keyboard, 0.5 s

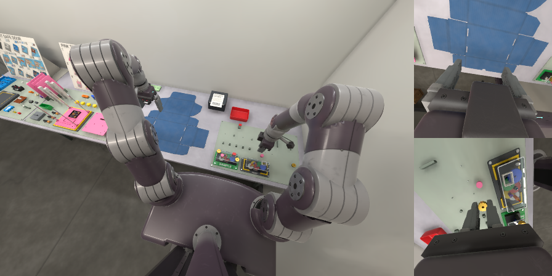R 288 663 317, -1 100 -1, -41 -1 -91, 20. L -288 541 495, 0 100 0, 97 0 -24, 94. Base. Camera 753, 0 87 50, 100 0 0

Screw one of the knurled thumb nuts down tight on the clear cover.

R> d22 s79 q56 j1 x20
